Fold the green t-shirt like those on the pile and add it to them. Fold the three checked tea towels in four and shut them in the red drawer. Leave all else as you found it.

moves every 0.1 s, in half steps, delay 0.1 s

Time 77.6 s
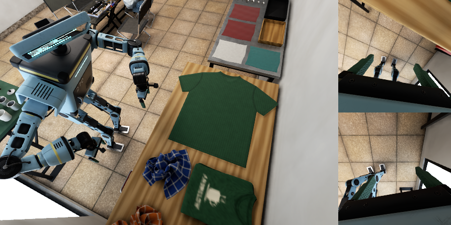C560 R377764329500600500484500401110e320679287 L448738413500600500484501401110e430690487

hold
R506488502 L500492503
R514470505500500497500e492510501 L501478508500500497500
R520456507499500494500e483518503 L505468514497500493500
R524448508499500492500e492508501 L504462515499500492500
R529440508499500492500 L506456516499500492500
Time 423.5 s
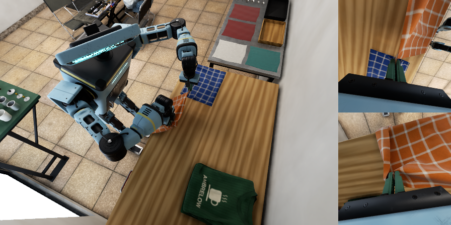C560 R489729362508600497537500593005e435667306 L522718418509600497407509537002e504663495

R503498500500492500500 L506496499493500503500e499498509
R507496497500484500500 L510494497486502505500e497500518
R511494495500480500500 L512494497483502507500
R514494495500478500500 L514494495481502509500
R515494493500474500500 L516494494479502509500
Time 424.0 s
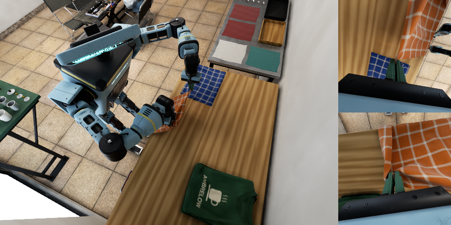C560 R491728362508600498525500597005e435667306 L524717417505599487407509537002e504664499

R515494493500472500500 L516492494477502508500
R512494494500474500500 L515492496477502508500
R511494495500474500500 L514492495479502509500
R511496495500478500500 L511494495483502507500
R510496497500484500500e502490504 L511494495486500505500
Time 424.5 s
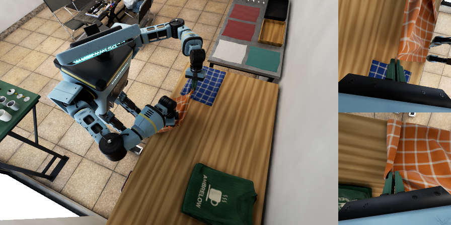C560 R495727360509600500500500600005e435667306 L528715415496594467407509537002e503669505

R506498499500490500500e502490504 L506496499492500504500
R501498498e500498500
R498502499
hold
hold
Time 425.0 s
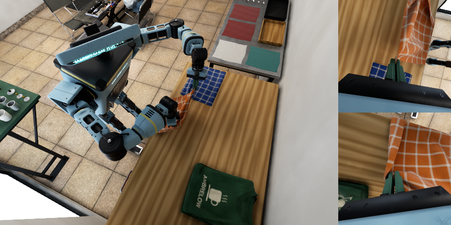C560 R496726360509600501494500600005e436667306 L529715415494592462407509536002e502670506

hold
hold
hold
hold
hold
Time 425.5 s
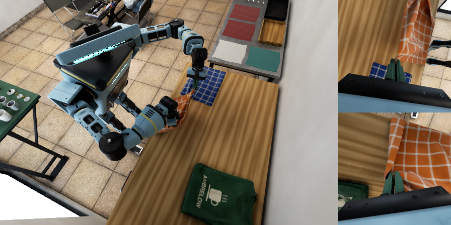C560 R496726360509600501494500600005e436667306 L529715415494592462407509536002e502670506

hold
hold
hold
hold
hold
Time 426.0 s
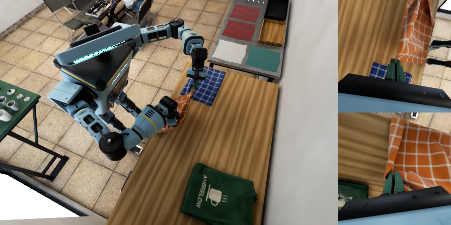C560 R496726360509600501494500600005e436667306 L529715415494592462407509536002e502670506

R497486500498504499500 L496482499501500496500
R496470502498508499500 L491462499503500492500
R495460504500510497500 L488446499504498491500
R492458504500512497500 L488442499504498491500e498460496
R494452505500516497500 L488434496505498489500
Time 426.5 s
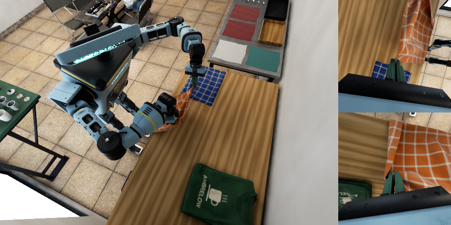C560 R495719360511599500500500600005e435664306 L527706415500593464408514536002e502666506

R495450506500516497500 L486428495507498487500
R495450506500516497500 L484424496508498486500
R497448508500518497500 L482420494508498486500
R499452509500518497500e502466511 L483416493508498486500
R502452511500518497500 L485414494509498484500
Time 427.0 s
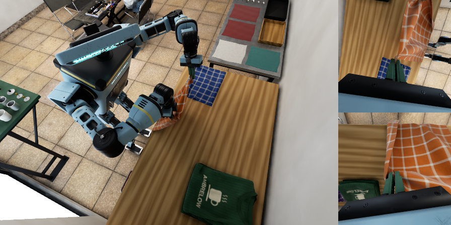C560 R494705362513599498517500599005e435657307 L523685413513595471409523535002e501654503

R502454511498520496500 L485414494506496482500e488444479
R502458511498520496500 L486418492504496481500e484444481
R503460512498520496500 L486416492504496481500
R505460514498520496500 L484414491502496480500
R502466514500518497500 L487420491502496480500
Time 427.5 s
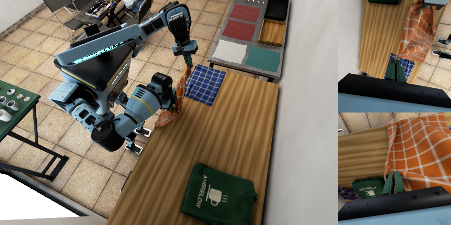C560 R494693366516598493535501594005e436649311 L519661411530592476413537534002e498639497

R502470514500518497500 L489424492502496480500
R503476512500516497500 L489432492503496482500e478454479
R503476512498514496500 L490436493502496484500e477456481
R502480511497514498500 L493444493501496486500
R501488508498512499520 L495454494500498490500
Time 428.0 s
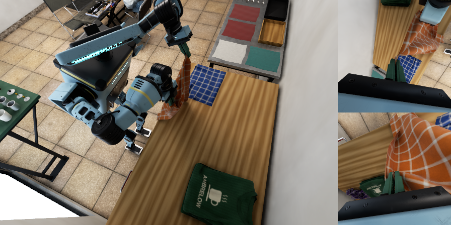C560 R495685370518598490549500587005e437643315 L516642409546586480420550532002e492626491

L497472498500498493500
R502500501 L498490499
L498500499500500500500
R499500502500500500520 L500502500
hold
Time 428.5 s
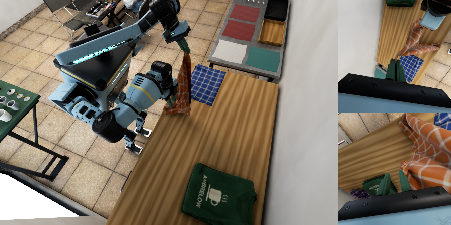C560 R495684370518598489552500585032e438642317 L515637408550584481421554531002e490623488

hold
hold
hold
hold
hold
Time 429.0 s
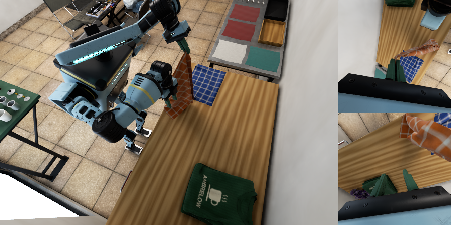C560 R495684370518598489552500585045e438642317 L515637408550585481421553531002e490623488

hold
R498496489505504504500 L500498500
R495494479509510504500e487500483 L501494498
R494494474513514507500e482502477 L500494497
R494494471514516508500e484504478 L500494497500500497500
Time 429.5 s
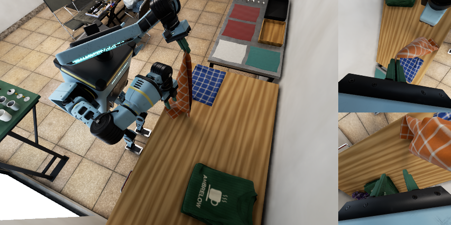C560 R494683368515599493556497583045e437642315 L516636408550585480421553531002e490623488

R493494468514516508500 L500494497
R493492468515516506500 L498490499500500497500
R493494468517518507500 L498492499500500497500
R493494468517520510500 L501492498
R493496473519522511500 L501490498498500496500
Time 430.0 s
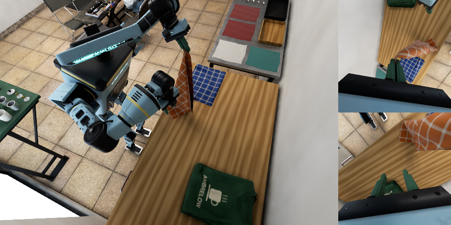C560 R493681359508599506569490571045e432645308 L515634407551583480422555531002e490622488

R495496476520522510500 L501490498
R496496485520522510500 L498490499
R499498494522520511500 L500490497500500497500
R500500503525518510500 L500490497498500496500
R501500506529516508500 L500492497498500496500
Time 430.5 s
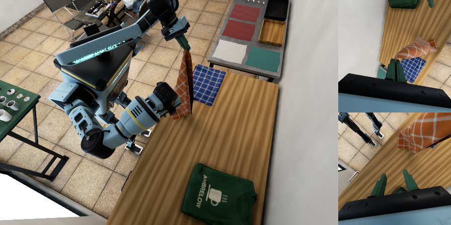C560 R492680355501597525583485553045e428649303 L515632407554582479424558530002e489621487

R501502506531514508500 L500490497
R502504504533514509497e487522483 L500490497500500497500
R504506505532514511500 L500490497498500496500
R505508506530514509500 L500490497
R507510507531514508500 L501490498500500497500
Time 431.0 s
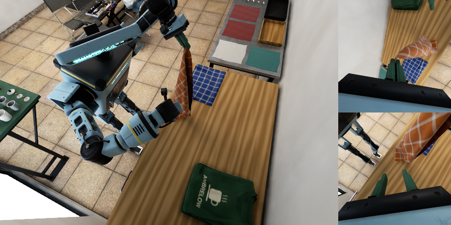C560 R492681356498585553591480535042e425656299 L515629406556580478426560529002e488620487

R507510507533514509500 L500488497498500496500
R506512505533514509500 L500488497498500496500
R508512503533514509500 L498490499
R509514504530514509497 L498490499500500497500
R509516504530514509500 L500490497498500496500
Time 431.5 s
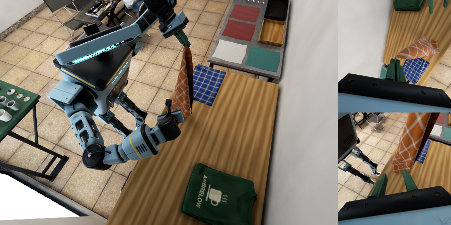C560 R494684357501565576597480516042e423667295 L515626406558578477427562529002e487619486

R509516504530514509500 L501490498
R510520503530514509500 L501490498500500497500
R512520501529512508500e485536494 L500490497500500497500
R512520501527512507500 L500492497498500496500
R512520501527512507500 L501492498
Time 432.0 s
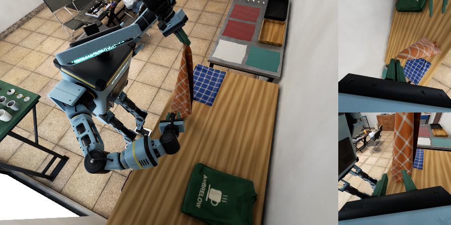C560 R497690358507542591599486499039e419678293 L515623405560576477429564528002e486618485

R512520501525512506500e490556503 L500492500
R510520500524510508500e491562509 L500492497500500497500
R509522501523510506497e493558510 L500492497
R510518500521510505500e492552511 L498492499500500497500
R509520501520508507500e493552513 L500494500
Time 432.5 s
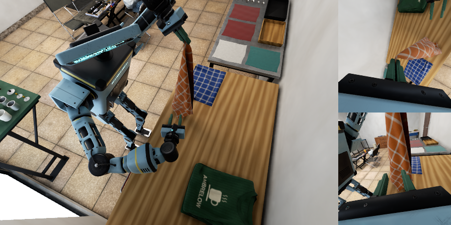C560 R500695358515520597599494486036e417692294 L515621404562575476430566528002e486617485

R509516501516508504500e493542513 L501494498498500499500e493494503
R507516500515508503500e493536510 L501496498498500499500
R504506498509504501500
hold
hold
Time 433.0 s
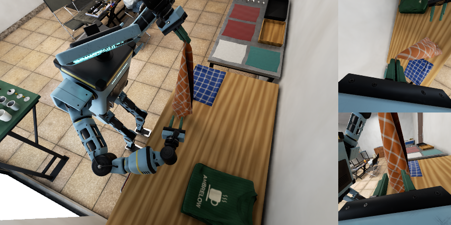C560 R502699358520509598598500480036e415702297 L515620404562574476431567527002e485616485

hold
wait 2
L498500499504506498500
L500498500511512495500
L500498500512514494500
L500498500514516495500
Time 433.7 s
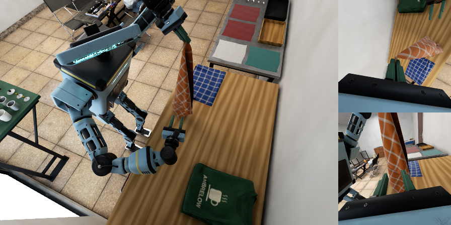C560 R502699358520509598598500480036e415702297 L515620404562574476433567533002e485616485

L500498500515520493500
L498498499517520493500
L500498500519522491500
L500498500519524491500
L500498500520524492500
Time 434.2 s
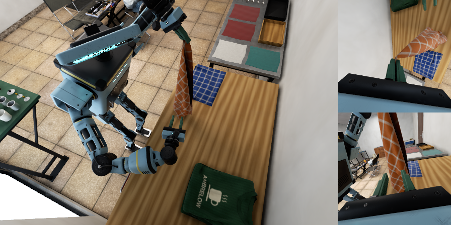C560 R502699358520509598598500480036e415702297 L515620404563574476446564554002e485616485

L500498500520524492500
L498498499521526491500
L500498500521526491500
L500498500523526492500e496494502
L500498500523528492500
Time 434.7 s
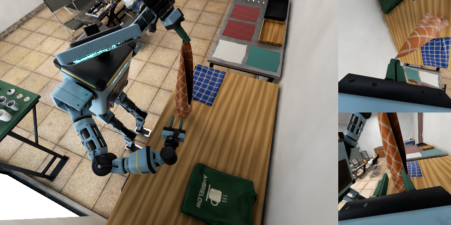C560 R502699358520509598598500480036e415702297 L515619404563574475466554577002e485616485

L497498500523528489500
L500500500523528489500
L500496500523528492500
R500500500 L500496500523526492500
L500498500523526489500
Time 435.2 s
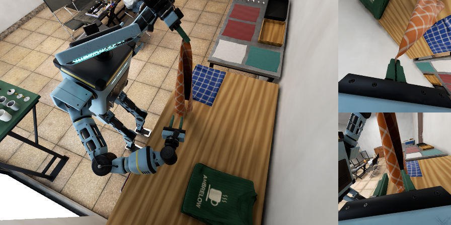C560 R502699358520509598598500480036e415702297 L515618404562574475493537593002e485616485

L500498500521528491500
L500498500521526491500
L499498502521524491500
L497498500520524492500
L500496500520524492500e494496501
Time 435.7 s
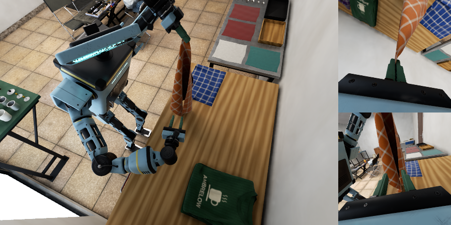C560 R502699358520509598598500480036e415702297 L515618404563574475520516597002e485616484

L500498500519522494500
L500498500517520493500
L500498500515518493500
L500498500515518493500
L500498500514516495500
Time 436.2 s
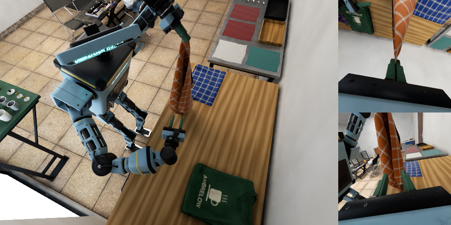C560 R502699358520509598598500480036e415702297 L515617404562574475540497592002e484615484

L500498500511514495500
hold
hold
hold
hold
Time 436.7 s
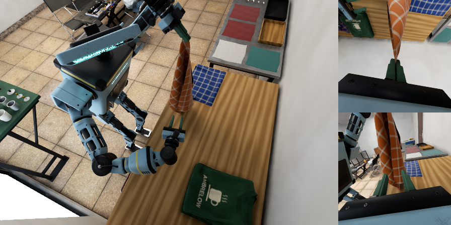C560 R502699358520509598598500480036e415702297 L515617404562574475548489587002e484615484

hold
hold
hold
hold
hold
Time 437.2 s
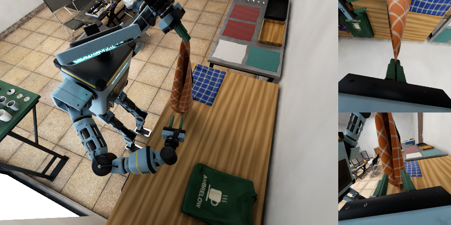C560 R502699358520509598598500480036e415702297 L515617404562574475548489587002e484615484

hold
hold
hold
hold
hold
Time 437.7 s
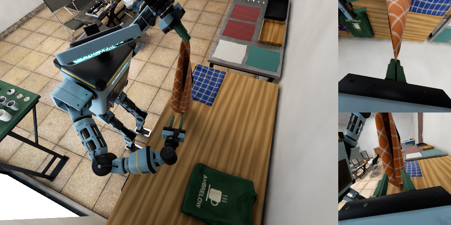C560 R502699358520509598598500480036e415702297 L515617404562574475548489587002e484615484

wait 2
R513498517502498501500e517510517
R527496532503496500500e535518533
R535498540503494500500
R542496545503494500500
R545492550504494498500
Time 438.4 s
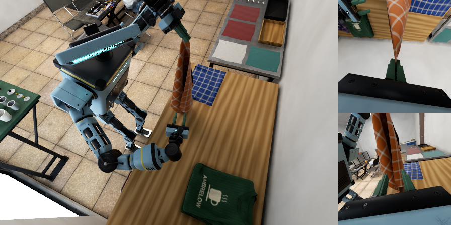C560 R507699363517507598599500483036e422705303 L515617404562574475548489587002e484615484

R547494554506494499500
R547494554504494501500
R547494554503494500500
R547494551503494500500e556476560
R543496546503494500500e552478562
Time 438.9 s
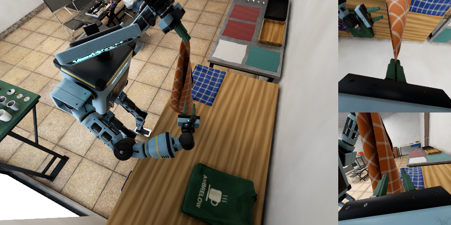C560 R520697378511503599599500489036e438703318 L515617404562574475548489587002e484615484

R538496540503494500500e544482566
R530496534503496500500
R516496519
hold
hold
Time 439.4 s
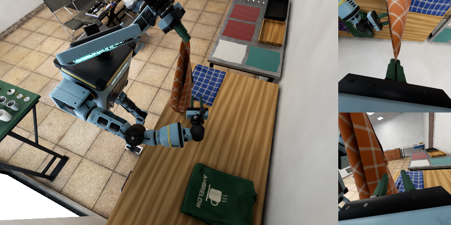C560 R529696388506500600600500494036e449697333 L515617404562574475548489587002e484615484

R500500500
hold
hold
hold
R502500501
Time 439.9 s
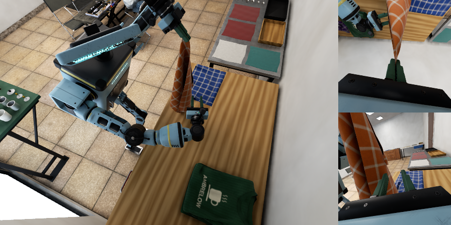C560 R529696388506501600600500494036e449698333 L515617404562574475548489587002e484615484

hold
hold
hold
R500502510
R502502521
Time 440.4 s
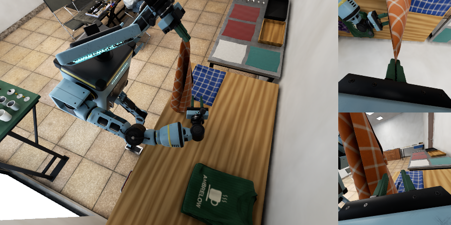C560 R529696388506501600600500494036e449697333 L515617404562574475548489587002e484615484

R502504528
R501504530
R497504528
R495502524
R488500521
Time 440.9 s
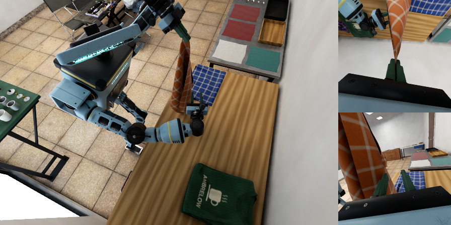C560 R529697396506501600600500494036e449699335 L515617404562574475548489587002e484615484

R482500519
R478500514
R479500509
R486500502
R496500499
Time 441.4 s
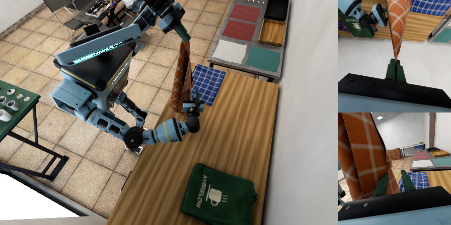C560 R524697400506501600600500494036e446704332 L515617404562574475548489587002e484615484

hold
hold
hold
hold
hold
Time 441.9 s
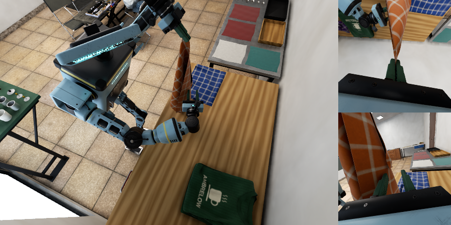C560 R524697400506501600600500494036e445705332 L515617404562574475548489587002e484615484

hold
hold
hold
hold
hold
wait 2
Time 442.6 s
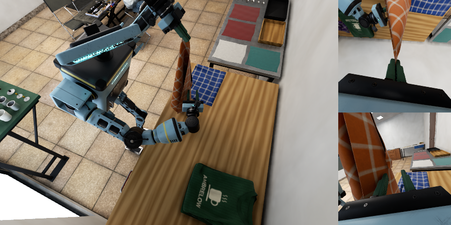C560 R524697400506501600600500494036e445705332 L515617404562574475548489587002e484615484

hold
hold
hold
hold
hold
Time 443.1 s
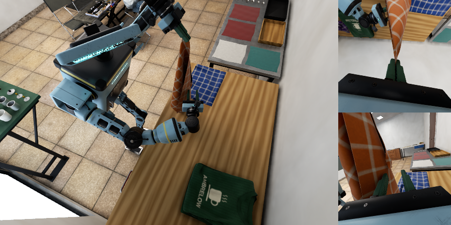C560 R524697400506501600600500494036e445705332 L515617404562574475548489587002e484615484

R497502508500502500504
R493504513500504500509e491508491
R491504516500504500500e488510489
R488502516501504498500e488514489
R486502517500504500500e485516487
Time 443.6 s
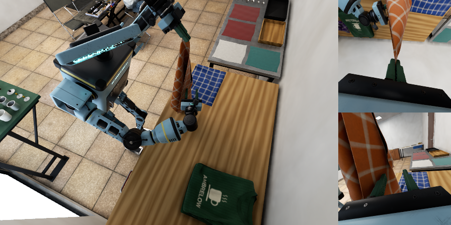C560 R523697402509500600600500491045e444706330 L515617404562574475548489587002e484615484

R482500514500504500504e483514486
R479500512500504500500
R480500510
R481500509502502501500
R484500506
